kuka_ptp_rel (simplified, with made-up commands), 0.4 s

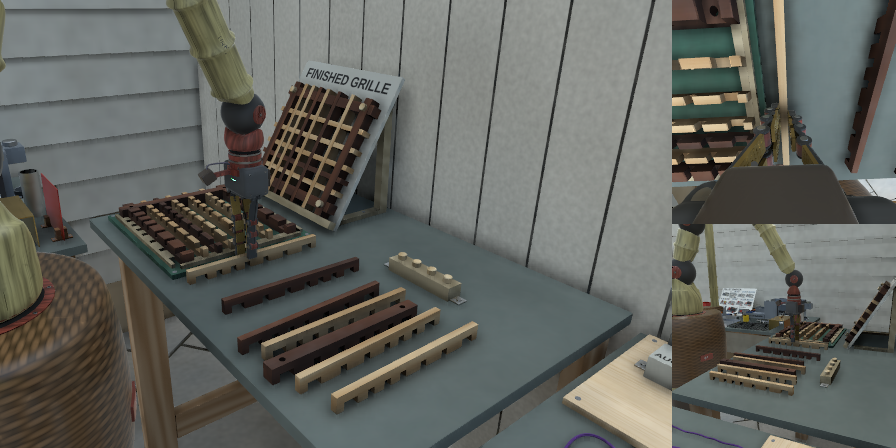R joints -42 19 37 95 0 30 21, 424 348 892, 0 -1 -100, 36 -93 1, 11. Torso joints 274. Base. Camera 277 -703 1386, 28 88 -39, 96 -29 2

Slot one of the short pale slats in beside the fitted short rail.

PTP_REL {A1 -0.13, A2 -1.58, A3 -0.73, A4 0.65, A5 0.02, A6 1.64, A7 0.11}
GRIP(0.2)
